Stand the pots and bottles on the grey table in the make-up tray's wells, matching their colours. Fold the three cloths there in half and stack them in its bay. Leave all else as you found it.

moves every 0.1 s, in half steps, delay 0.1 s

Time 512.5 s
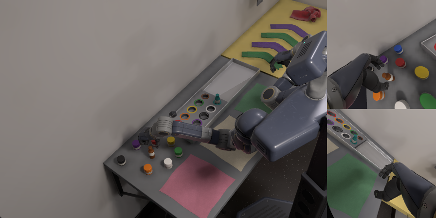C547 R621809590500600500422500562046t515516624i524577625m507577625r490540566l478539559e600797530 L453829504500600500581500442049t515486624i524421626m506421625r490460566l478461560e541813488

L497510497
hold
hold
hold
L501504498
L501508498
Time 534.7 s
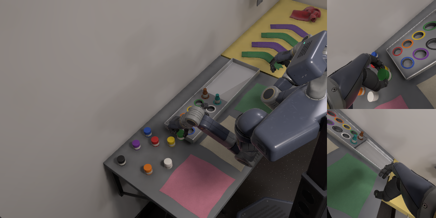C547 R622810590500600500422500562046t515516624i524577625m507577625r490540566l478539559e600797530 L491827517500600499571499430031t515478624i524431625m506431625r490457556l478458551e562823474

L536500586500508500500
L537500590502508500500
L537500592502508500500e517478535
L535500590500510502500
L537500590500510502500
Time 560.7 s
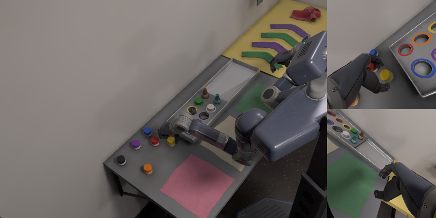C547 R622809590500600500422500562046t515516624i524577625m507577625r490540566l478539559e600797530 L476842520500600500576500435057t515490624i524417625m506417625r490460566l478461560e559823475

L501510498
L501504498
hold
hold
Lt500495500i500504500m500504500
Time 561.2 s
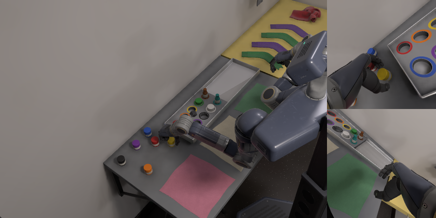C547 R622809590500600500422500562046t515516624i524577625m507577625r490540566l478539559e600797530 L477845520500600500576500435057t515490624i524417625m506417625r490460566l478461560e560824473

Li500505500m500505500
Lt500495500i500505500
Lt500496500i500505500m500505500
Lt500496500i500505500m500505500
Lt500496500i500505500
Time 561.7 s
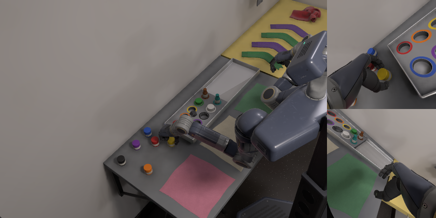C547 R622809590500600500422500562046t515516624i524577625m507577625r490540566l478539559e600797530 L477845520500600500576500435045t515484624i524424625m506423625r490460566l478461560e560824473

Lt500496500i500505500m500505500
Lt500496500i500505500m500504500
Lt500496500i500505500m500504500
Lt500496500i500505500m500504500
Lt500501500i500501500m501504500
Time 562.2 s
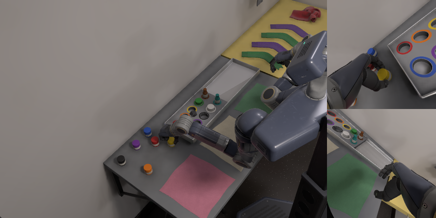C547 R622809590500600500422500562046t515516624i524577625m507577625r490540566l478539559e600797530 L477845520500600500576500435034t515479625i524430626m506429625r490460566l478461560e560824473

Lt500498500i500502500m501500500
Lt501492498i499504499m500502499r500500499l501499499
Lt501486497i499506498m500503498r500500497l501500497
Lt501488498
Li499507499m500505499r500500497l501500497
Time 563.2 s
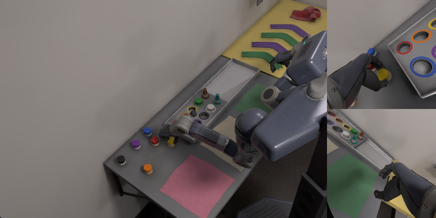C547 R622809590500600500422500562046t515516624i524577625m507577625r490540566l478539559e600797530 L477845520500600500576500435032t515478624i524431626m506430625r491460560l479461554e560824473

L501484498t501487497m500506498r499499498l500499498
L500478500
L500474500r500499498
L501466498i499508498r500499499l500499499
L502458500
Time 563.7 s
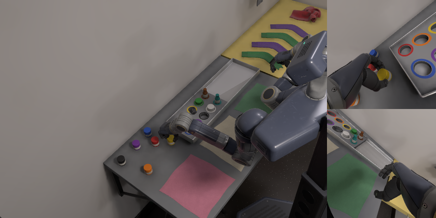C547 R622809590500600500422500562046t515516624i524577625m507577625r490540566l478539559e600797530 L476840520500600500576500435031t515478624i524431625m506430625r490459557l479460552e559823475

L504450501500502500500t502486497r500499499l500499499e492482535
L508444508500504500500r500499499e492478541
L520454530500506500500t502485497l500499500e498480533
L531468552500506500500m499507498r499498499e508484525
L541484568500506500500e517486518
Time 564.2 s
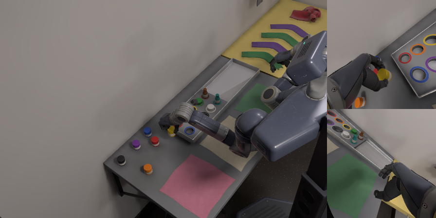C547 R622809590500600500422500562046t515516624i524577625m507577625r490540566l478539559e600797530 L479828525500600500573500432031t515477624i524431625m506431625r490458556l478458551e557818483

L546496577500506500500e520490516
L547500583500508500500e520490516
L550500585500508500500e519486518
L549500583502506500500e517484518
L546500579502506501500e515484519
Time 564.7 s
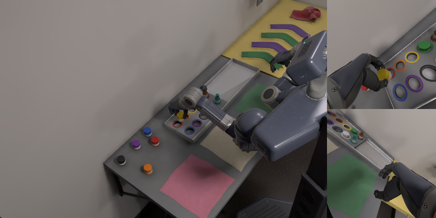C547 R622809590500600500422500562046t515516624i524577625m507577625r490540566l478539559e600797530 L492827547500600500569500428031t515477624i524432625m506431625r490457556l478458551e562815488

L543500574500506502500
L542500570500506500500
L536504561502504500500
L531508550502504500500
L523516535
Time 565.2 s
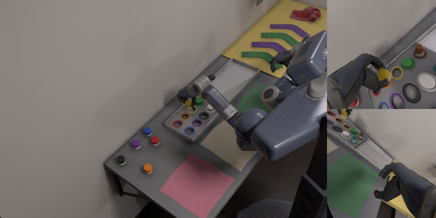C547 R622810590500600500422500562046t515516624i524577625m507577625r490540566l478539559e600797530 L503828567500600500565500424031t515477624i524432625m506431625r490457556l478458551e565810493

L516524523
L509526512
L503524503
L500520498
L500516498
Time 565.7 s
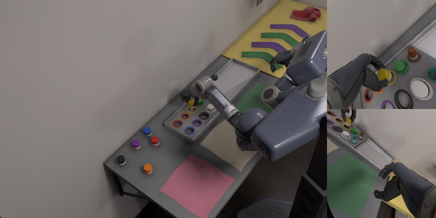C547 R622810590500600500422500562046t515516624i524577625m507577625r490540566l478539559e600797530 L506835572500600500565500424031t515477624i524432625m506431625r490457556l478458551e566810493

hold
hold
hold
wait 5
L499502496
L499504496498500500500
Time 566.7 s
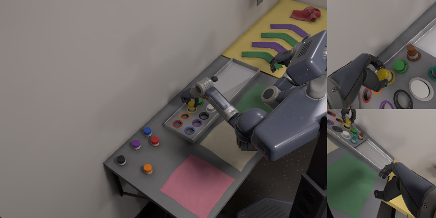C547 R622810590500600500422500562046t515516624i524577625m507577625r490540566l478539559e600797530 L506836572500600500565500424031t515477624i524432625m506431625r490457556l478458551e566811492

L499504496
L501504498
L501508498
L501508498
L500508498t500486497
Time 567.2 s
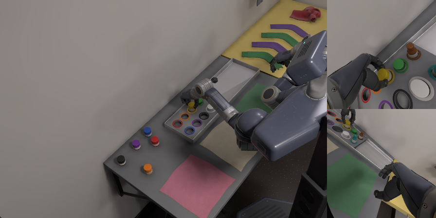C547 R622810590500600500422500562046t515516624i524577625m507577625r490540566l478539559e600797530 L506838572500600499565500424031t515477624i524432625m506431625r490457556l478458551e566811492

L500510498
L500512498
L501512498
L501512498
L501512498
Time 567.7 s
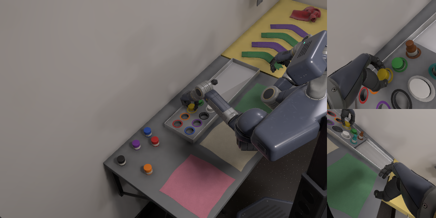C547 R622810590500600500422500562046t515516624i524577625m507577625r490540566l478539559e600797530 L506842572500600499565500424031t514477624i524432625m506431625r490457556l478458551e565812490

L500510498
L500508498
hold
hold
hold
Lt501493499i499504499m500503499
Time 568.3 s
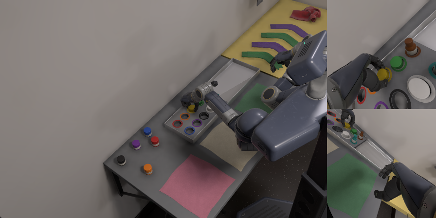C547 R622810590500600500422500562046t515516624i524577625m507577625r490540566l478539559e600797530 L506844572500600500565500424031t514478624i524432625m506431625r490457556l478458551e565813490

Lt500499500i500500501m500501500
Lt500501500i500498500m500498500
Lt500503500i500497500m500497500
Lt500504500i500496499m500496500
Lt500508500i500491500m500492500r500501502l500501501
Li500491500m500492500r501504504l501502505
Lt501504500r500501505l500501503
Lr500501503l501501506
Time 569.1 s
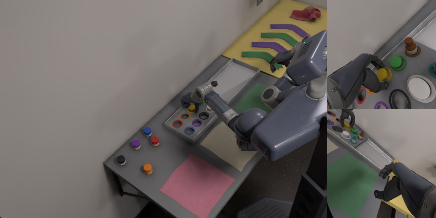C547 R622810590500600500422500562046t515516624i524577625m507577625r490540566l478539559e600797530 L506844572500600499565500424048t514486624i524422625m506422625r490458558l478459552e565813490

Lm501499500r500499504
Ll501501504
Lr500499503
Lr500500502
hold
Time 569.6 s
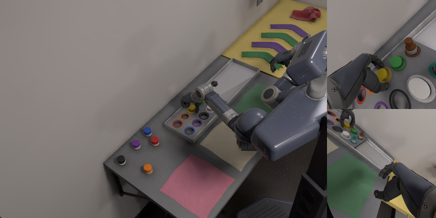C547 R622810590500600500422500562046t515516624i524577625m507577625r490540566l478539559e600797530 L506844572500600499565500424052t515487624i524420625m507420625r490458564l479461559e565813490

Lr500501501
L500494498r500501501
L500488498
L500480498r500501501
L501478498r500500501
L501476498e505490511
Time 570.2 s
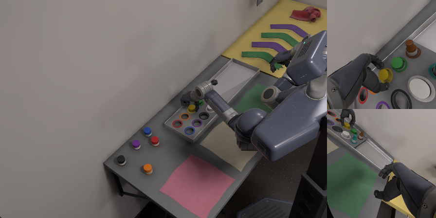C547 R622810590500600500422500562046t515516624i524577625m507577625r490540566l478539559e600797530 L506841572500600500565500424052t515487624i524420625m507420625r490460566l479461559e565813490

L500474498e505490513
L497470497t500503500i500497500m500497500e501490512
L492466492
L484464483
L473470474
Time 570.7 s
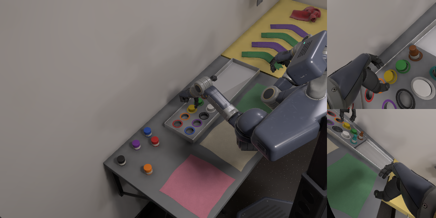C547 R622809590500600500422500562046t515516624i524577625m507577625r490540566l478539559e600797530 L505833571500600500565500424057t515489624i524417625m507417625r490460566l479461559e566810493

L463480466
L453492460500496500500
L447498453500494500500
L442498450500492500500
L438498447500490500500
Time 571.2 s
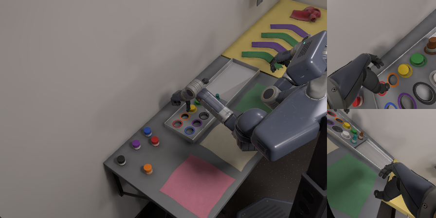C547 R622810590500600500422500562046t515516624i524577625m507577625r490540566l478539559e600797530 L492830560500600500567500426057t515490624i524417625m507417625r490460566l479461559e562811493

L432500443500488500500e476498502
L429500437500488500500e474496504
L426498436500488500500
L424498434500488500500
L422498433500488502500
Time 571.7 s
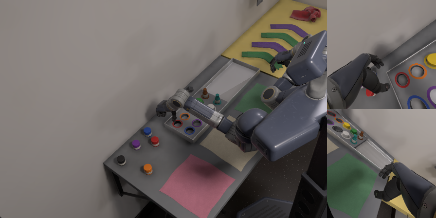C547 R622810590500600500422500562046t515516624i524577625m507577625r490540566l478539559e600797530 L473830544500600500575500434057t515490624i524417625m507417625r490460566l479461559e554811493

L419498431500488502500
L422498433502488500500
L422498433500486500500e452482506
L424500434500486500500e450480506
L426498436500488502500
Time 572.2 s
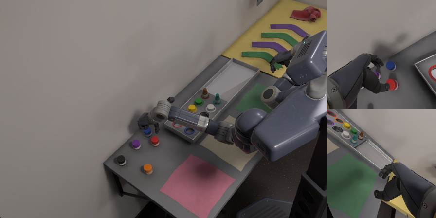C547 R622809590500600500422500562046t515516624i524577625m507577625r490540566l478539559e600797530 L450830526500600500582500443057t515490624i524417625m507417625r490460566l479461559e541808494

L429498437500488502500
L432498443500490500500
L437498445500490500500
L442498448500490502500
L447498453500492502500
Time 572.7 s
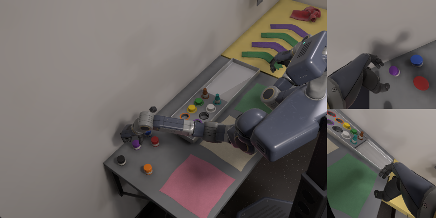C547 R621809590500600500422500562046t515516624i524577625m507577625r490540566l478539559e600797530 L431830510500600500588500452057t515490624i524417625m507417625r490460566l479461559e527803492

L453498458
L458496463e463478491
L463500466
L468504471
L476510477
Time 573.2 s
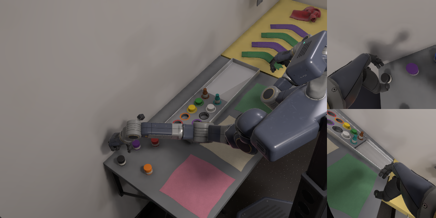C547 R621809590500600500422500562046t515516624i524577625m507577625r490540566l478539559e600797530 L418831500500600500589500454057t515490624i524417625m507417625r490460566l479461559e516798489

L484514483
L491518490
L497518495
L501516498
L501514498
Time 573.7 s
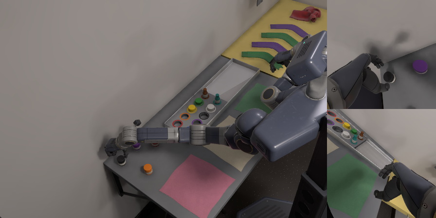C547 R621809590500600500422500562046t515516624i524577625m507577625r490540566l478539559e600797530 L414835497500600500589500454057t515490624i524417625m507417625r490460566l479461559e512797486

L502510500
L504504499
hold
hold
hold
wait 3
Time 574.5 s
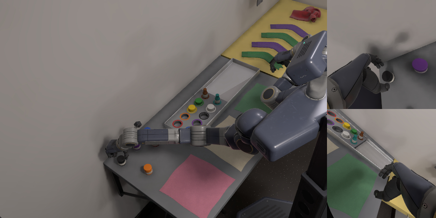C547 R621809590500600500422500562046t515516624i524577625m507577625r490540566l478539559e600797530 L415837497500600500589500454057t515490624i524417625m507417625r490460566l479461559e512799485

L504496501
hold
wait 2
L501502498
L501508498500498500500
L501516498
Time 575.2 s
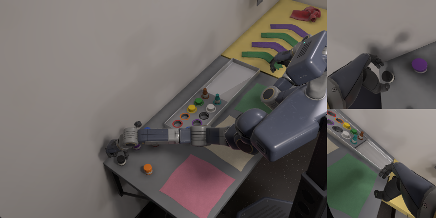C547 R621809590500600500422500562046t515516624i524577625m507577625r490540566l478539559e600797530 L415838497500600500589500454057t515490624i524417625m507417625r490460566l479461559e513799485

L504522499
L503524497
L501522498
L501516498
L501510498
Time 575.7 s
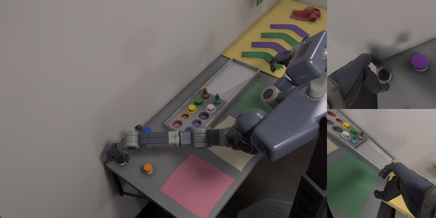C547 R621809590500600500422500562046t515516624i524577625m507577625r490540566l478539559e600797530 L415844497500600500589500455057t515490624i524417625m507417625r490460566l479461559e513801484

L502504500
hold
hold
Lt500495500i500504500m500504500
Lt500494500i500505500m500505500
Li500505500
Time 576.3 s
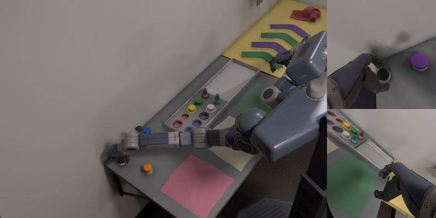C547 R621809590500600500422500562046t515516624i524577625m507577625r490540566l478539559e600797530 L415845497500600500589500455054t515488624i524419625m507419625r490460566l479461559e513801484

Lt500496500i500505500m500505500
Lt500496500i500505500m500505500
Li500505500m500505500
Lt500496500i500505500m500505500
Lt500496500i500505500m500505500
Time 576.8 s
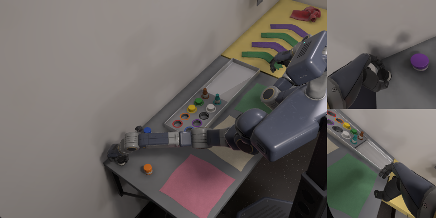C547 R621809590500600500422500562046t515516624i524577625m507577625r490540566l478539559e600797530 L415845497500600500589500455040t515481624i524426625m507426625r490460566l479461559e513801484

Lt500496500i500505500m500505500
Lt500496500i500505500m500505500
Lt500501500i500503500m500499500
Lt500494499i499502499m500502499r500500499
Lt501488498i499504499m499504498r500500497l500500498
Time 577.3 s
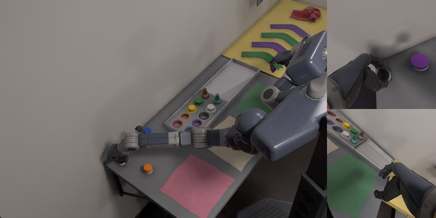C547 R621809590500600500422500562046t515516624i524577625m507577625r490540566l478539559e600797530 L415845497500600500589500455034t515480625i524431626m507430626r490460566l479461559e513801484

Lt501486497i499505498m499506498
Lt501490498i499505499m500505499r500500497l501500497
Lt500490498i499506499m500506499r500500497
Lr500500497l501499498
Lr500500497l500500498
